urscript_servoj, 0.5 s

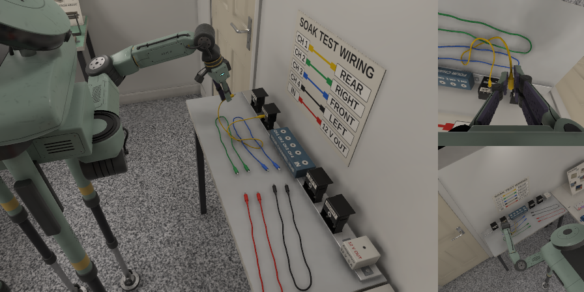R joints -93 98 70 106 -98 -89 -28, 656 293 135, 32 1 -95, -20 98 -6, 10. Torso joints 576. Base. Camera 374 -657 756, 19 73 -66, 97 -26 -1
servoj([-1.6242, 1.7157, 1.2227, 1.8526, -1.7173, -1.5526, -0.4820])
rq_move(233)
set_torso([0.576])
set_base([0.000, 0.000, 0.0000])

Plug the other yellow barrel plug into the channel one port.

servoj([-1.6052, 1.6701, 1.1539, 1.9611, -1.6390, -1.4814, 0.2111])
rq_move(254)
set_torso([0.574])
set_base([0.000, 0.000, -0.0001])
